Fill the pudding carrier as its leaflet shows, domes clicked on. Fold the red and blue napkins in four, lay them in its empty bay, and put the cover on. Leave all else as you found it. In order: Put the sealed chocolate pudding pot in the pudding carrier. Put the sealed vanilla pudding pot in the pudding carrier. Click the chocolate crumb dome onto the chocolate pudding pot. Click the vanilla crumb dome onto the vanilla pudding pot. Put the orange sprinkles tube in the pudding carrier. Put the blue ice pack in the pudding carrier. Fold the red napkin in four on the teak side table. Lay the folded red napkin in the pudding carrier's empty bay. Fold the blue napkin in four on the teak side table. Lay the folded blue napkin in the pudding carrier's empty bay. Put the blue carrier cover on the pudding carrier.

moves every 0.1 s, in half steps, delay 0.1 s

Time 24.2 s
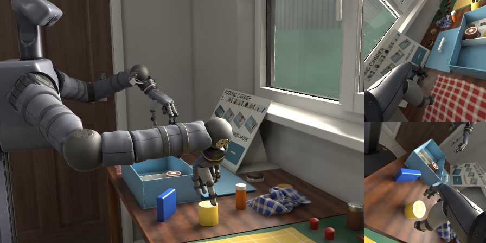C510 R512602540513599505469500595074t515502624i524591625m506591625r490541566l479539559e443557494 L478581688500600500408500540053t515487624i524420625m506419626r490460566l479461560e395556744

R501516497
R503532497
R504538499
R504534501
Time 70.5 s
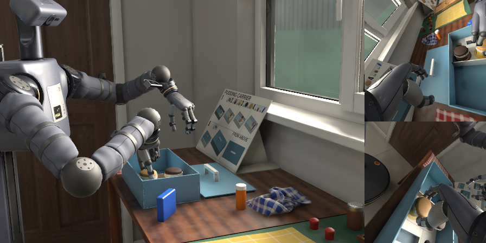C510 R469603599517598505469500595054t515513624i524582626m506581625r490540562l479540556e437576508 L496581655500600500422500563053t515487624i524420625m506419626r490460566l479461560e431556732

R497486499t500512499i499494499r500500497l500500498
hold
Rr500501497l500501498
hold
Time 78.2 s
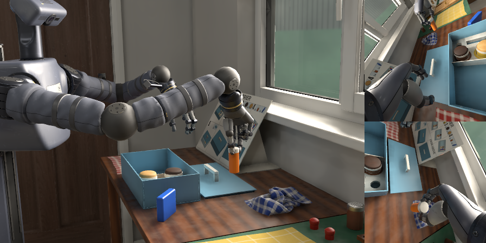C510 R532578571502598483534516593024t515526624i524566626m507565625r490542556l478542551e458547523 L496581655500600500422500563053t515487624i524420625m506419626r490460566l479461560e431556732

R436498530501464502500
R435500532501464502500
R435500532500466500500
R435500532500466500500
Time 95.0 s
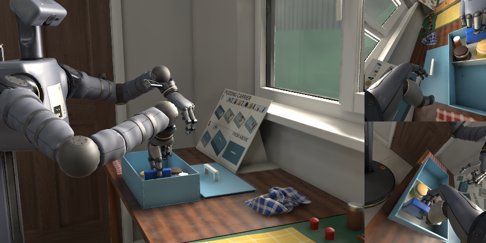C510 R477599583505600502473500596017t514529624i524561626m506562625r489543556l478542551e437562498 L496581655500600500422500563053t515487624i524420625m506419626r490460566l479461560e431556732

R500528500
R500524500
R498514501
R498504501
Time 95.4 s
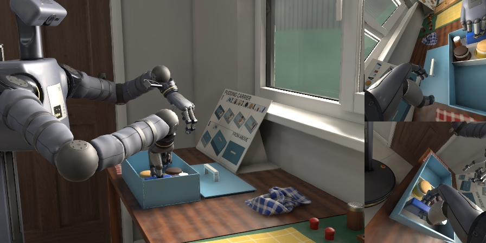C510 R477604583505600502473500596017t514529624i524561626m506562625r489543556l478542551e436565498 L496581655500600500422500563053t515487624i524420625m506419626r490460566l479461560e431556732

hold
hold
R500502500t502508498i499495498m500497498 L506506498500494500500t500504500i500496500m500496500
R500496500t501500500i500499500m500499500 L513510494499486498500
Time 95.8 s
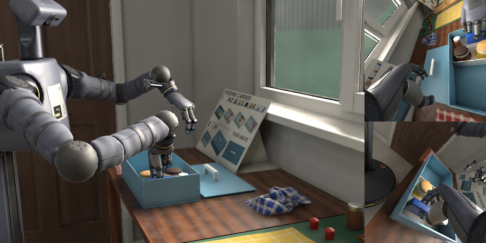C510 R477604583505600502473500596018t514529625i524561626m506562625r489543556l478542551e436565498 L496581655500600500421500562054t515488624i524419625m506418626r490460566l479461560e431556731

R500470500t500499500i500502500m500502500 L518516492499480498500
R500438500500502500500i500501500m500501500 L520518491499478498500t500501500
R501426504499506498500t500499500i500502500m500502500 L516518492497480499500
R503432509500512500500t500497500i500504500m500503500 L513514494499482498500
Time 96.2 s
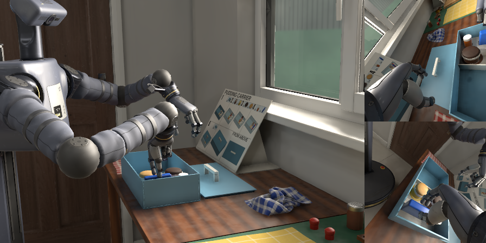C510 R477594583506600502476500597021t514527625i524563626m506564625r489543556l478542551e438561498 L500585653501600499413501549060t515491624i524416625m506415626r490460566l479461560e433559729

R504458511501522502500t500489500i500513500m500512500r500499502l500499501e504480494 L508506497500490500500
R504482511503532501500t500482500i500520500m500519500r500498506l501498505e496486489 L504500499
R503494509502536499500i500517499m500516500r500498504l500499504
R503496508500538500500t501492499r500499506l501499506
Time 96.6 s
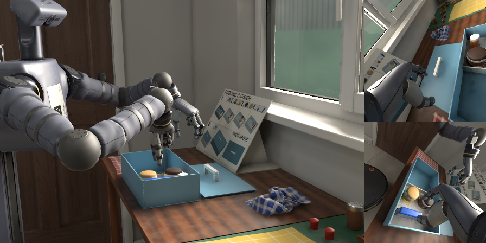C510 R478588586505600501496499600055t514512625i524581626m506581625r490541560l478540554e438557496 L501586653501600499411501545060t515491624i524416625m506415626r490460566l479461560e434560728

R503496509500538500500m500503500r500499505
R504496511502538499500r500499505l501499504
R504496513503538501500r500500502
R504498513503538501500r500500501
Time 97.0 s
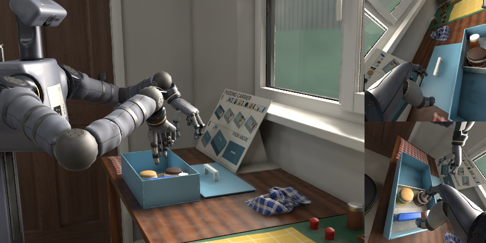C510 R479587588505600501525498597060t515510624i524585625m506584625r490540566l479539559e437557495 L501585653501600499411501545060t515491624i524416625m506415626r490460566l479461560e434560728

R504498513500536500500
R504498513500536500500
R504498513500538500500
R504498513503538501500
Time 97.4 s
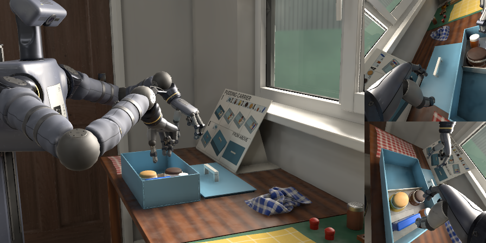C510 R480587591505600500551498586060t515510624i524585625m506584625r490540566l479539559e439557497 L501585653501600499411501545060t515491624i524416625m506415626r490460566l479461560e434560728

R504498513503538501500
R504498513500538500500
R504498513500538500500
R504498513502538499500
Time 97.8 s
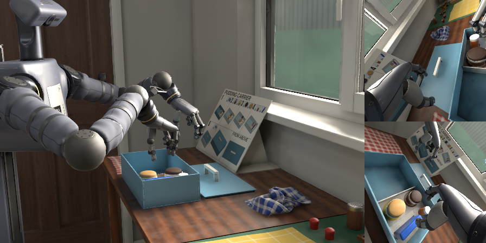C510 R481587594504600499573497568060t515510624i524585625m506584625r490540566l479539559e442559501 L501585653501600499411501545060t515491624i524416625m506415626r490460566l479461560e434560728

R504498513503536501500
R504498511501536502500
R504498511500538500500
R504498513500538500500
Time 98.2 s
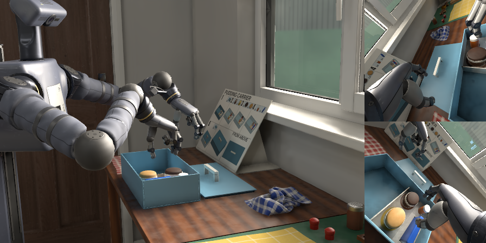C510 R482586596503600500589497545060t515510624i524585625m506584625r490540566l479539559e446561508 L501585653501600499411501545060t515491624i524416625m506415626r490460566l479461560e434560728

R504498513500538500500
R504498513500538500500e524498540
R504498513501536502500
R504498513501536502500
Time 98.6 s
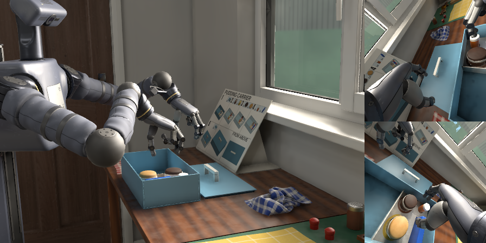C510 R483586599502600499598498519060t515510624i524585625m506584625r490540566l479539559e451561517 L501585653501600499411501545060t515491624i524416625m506415626r490460566l479461560e434560728

R504498513500538500500
R504498513500538500500e521492546
R503498514501536502500e523474539
R504498511500534500500e522470533
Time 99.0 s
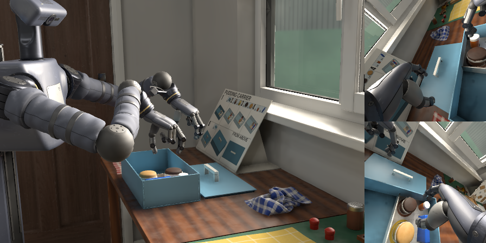C510 R484585602502600500600498491060t515510624i524585625m506584625r490540566l479539559e456559526 L501585653501600499411501545060t515491624i524416625m506415626r490460566l479461560e434560728

R503498508500520500500e513482521
Re504494507
R499500498500502500500
R499500498
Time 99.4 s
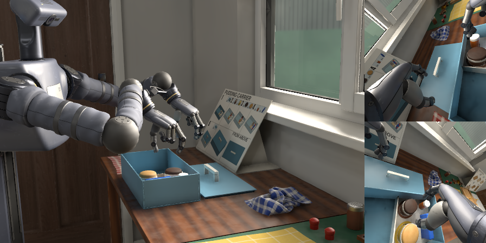C510 R484585603502600500598498481060t515510624i524585625m506584625r490540566l479539559e457557529 L501585653501600499411501545060t515491624i524416625m506415626r490460566l479461560e434560728

hold
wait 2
R500502500
hold
hold
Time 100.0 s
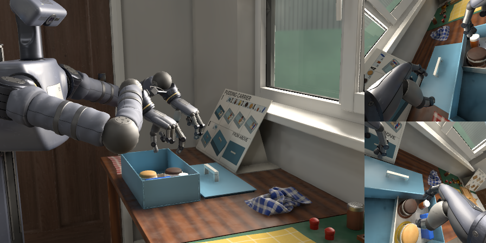C510 R484586603502600499598498481060t515510624i524585625m506584625r490540566l479539559e457557529 L501585653501600499411501545060t515491624i524416625m506415626r490460566l479461560e434560728

hold
B500500503
B500500512
B500500526
L499500503 B501500540
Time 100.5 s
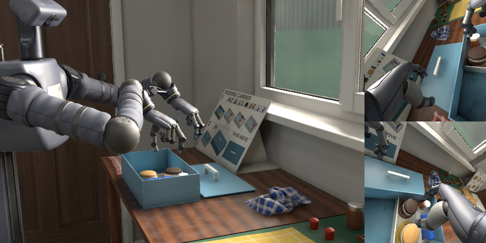C510 R484586605502600500599498483060t515510624i524585625m506584625r490540566l479539559e460557533 L500585656501600500410501543060t515491624i524416625m506415626r490460566l479461560e430560730

R499500504500498500500 B501500551
L499500504 B501500560
L499500503 B500500568
B501500573
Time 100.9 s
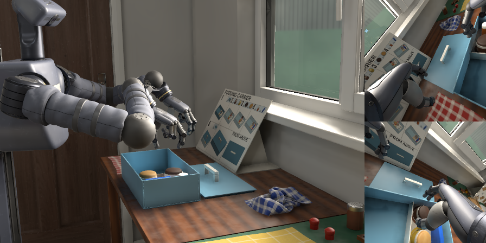C510 R484586625502600500600498500060t515510624i524585625m506584625r490540566l479539559e472557550 L491586677501600500404501528060t515491624i524416625m506415626r490460566l479461560e408560739

R499498503 L498500501500498500500 B501500575
B501500575
B501500573
B501500567
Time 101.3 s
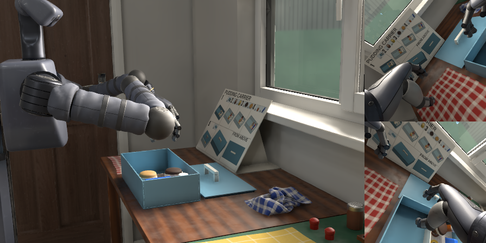C510 R478586651502600500597498523060t515510624i524585625m506584625r490540566l479539559e483557575 L473586703501600500400501505060t515491624i524416625m506415626r490460566l479461560e378560745

R499500498 B500500559
B500500549
L501498497 B501500538
R501500497 B501500525
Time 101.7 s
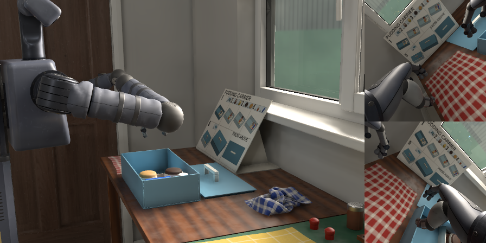C510 R469586669502600501592498539060t515510624i524585625m506584625r490540566l479539559e487557593 L456586720501600500401501488060t515491624i524416625m506415626r490460566l479461560e358560745

R503500497 B500500511
L503500497500502500500
hold
hold
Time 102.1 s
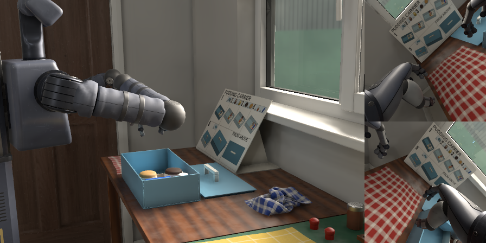C510 R468586672502600501591498542060t515510624i524585625m506584625r490540566l479539559e488557595 L453586722502600500401501486060t515491624i524416625m506415626r490460566l479461560e355560745

R500500500
hold
hold
R498530501e504492494 L498530501
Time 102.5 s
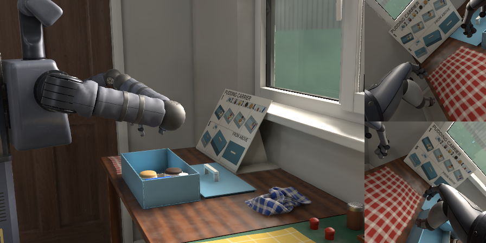C510 R468586671502600501591498541060t515510624i524585625m506584625r490540566l479539559e488557595 L453586722501600500401501486060t515491624i524416625m506415626r490460566l479461560e355560745

R496560501e503500491 L496562501
R497578503e495524491 L494580502
R495582504e489538493 L495584504
R494580502e489538493 L494580502
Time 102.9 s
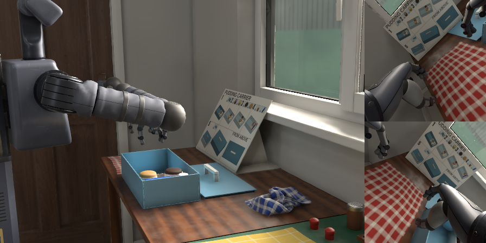C510 R467599672502600500591498541060t515510624i524585625m506584625r490540566l479539559e487561593 L452599722501600500401501486060t515491624i524416625m506415626r490460566l479461560e351565743

R494570502e490532495 L494570502
R496542501 L496540501
hold
L499500498
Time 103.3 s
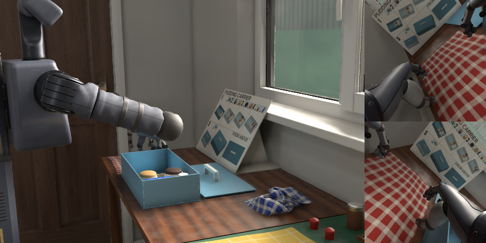C510 R466611672502600501591498541060t515510624i524585625m506584625r490540566l479539559e486565593 L451611723501600500401501486060t515491624i524416625m506415626r490460566l479461560e349568742

hold
hold
L500500500
R500508500 L500508500
R498524501500502500500 L499524503
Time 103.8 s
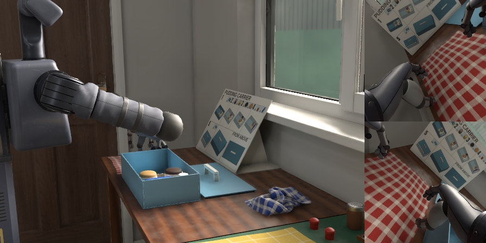C510 R466611672502600501591498541060t515510624i524585625m506584625r490540566l479539559e486565593 L451611723501600500401501486060t515491624i524416625m506415626r490460566l479461560e349568742

R497534503 L499534503
R497530503 L499530503
R498526501 L500526500
R499526498 L499524498
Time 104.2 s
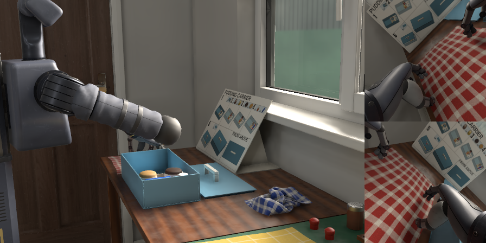C510 R466618673502600501591498541060t515510624i524585625m506584625r490540566l479539559e484569593 L451618723501600500401501486060t515491624i524416625m506415626r490460566l479461560e348570741

R499520498 L500518500
Rt500500501 L500512500
hold
hold
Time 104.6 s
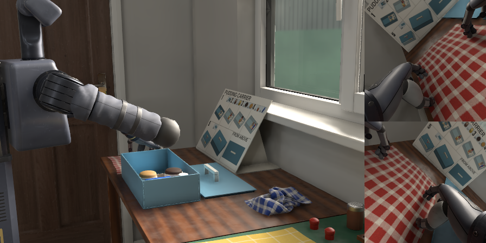C510 R465619673501600501591499541059t515510624i524585625m506584625r490540566l479539559e484570592 L451619723501600500401501486061t515491624i524416625m506416625r490460566l479461560e349571740

hold
Rt500504500i500494500m500495500 Lt500494500i500505500m500505500
hold
Rt500504500i500494500m500495500 Li500505500m500505500
Rt500505500i500495500m500495500 Li500505500m500505500
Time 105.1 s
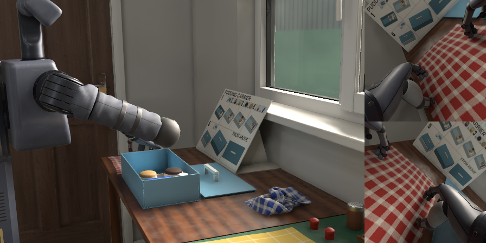C510 R465619673501600501591499541054t515511624i524579625m506580625r490540566l479539559e484570592 L451619723501600500401501486056t514491624i524420625m506419625r490460566l479461560e349571740

Ri500495500m500495500 Lt501494500i500505500m500505500
Rt501500500i500496500m500495500 Lt501499500i500505500m500505500
Ri500496500m500495500 Li500505500m500505500
Ri500496500m500495500 Li500505500m500505500
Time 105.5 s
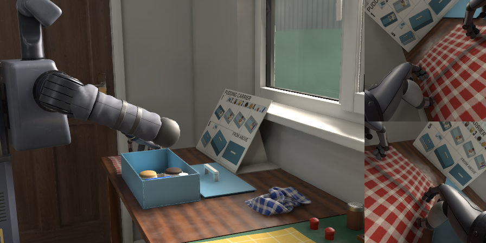C510 R465619673501600501591499541048t515511624i524574625m506575625r490540566l479539559e484570592 L451619723501600500401501486050t514491624i524425625m506425625r490460566l479461560e349571740

Rt500501500i500496500m500495500 Li500505500m500505500
Ri500496500m500495500 Li500505500m500505500
Ri500496500m500495500 Li500506500m500505500
Ri500496500m500495500 Li500506500m500505500
